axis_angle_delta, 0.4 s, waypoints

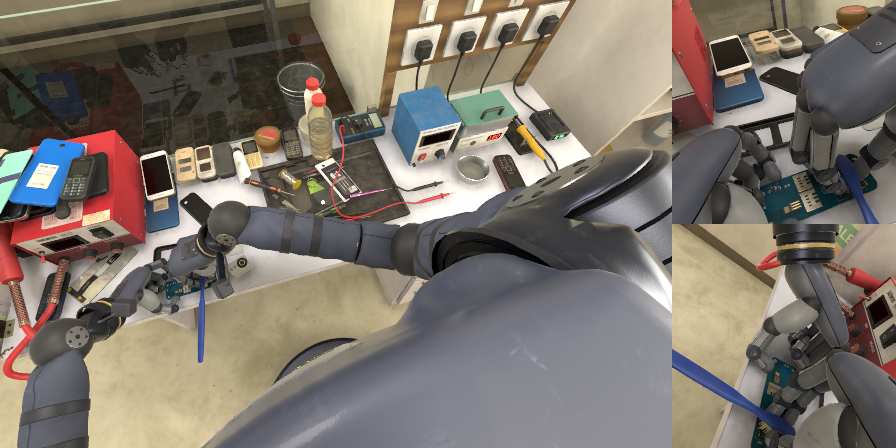R 434 74 17, 2 5 -100, 45 89 6, 7, tips 15 36 124, 24 58 125, 6 58 125, -10 43 56, -22 42 51. L 453 128 -2, -14 -45 -88, -95 31 0, 22, tips 17 -21 107, 17 -71 108, 6 -45 63, -10 -43 56, -22 -42 51. Base. Head -35 62. Camera 101 -37 662, 38 -27 -89, -58 -82 0

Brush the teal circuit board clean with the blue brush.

right rotation: -0.22 0.20 0.95 0.6; gripper: 0.0; thumb: 0.1 1.5 -0.5; index: -0.1 -0.9 -0.3; middle: 0.0 -0.7 -0.4; ring: 0.0 0.0 0.0; little: 0.1 -0.1 0.0
left position: 0.0 0.1 -0.1; rotation: 0.08 0.33 -0.94 0.5; gripper: 0.7; thumb: 0.0 -1.0 -0.3; index: 0.1 1.0 -0.3; middle: 0.0 0.0 0.1; ring: 0.0 0.0 0.0; little: 0.0 0.0 0.1
base: 0.0 0.0 0.0
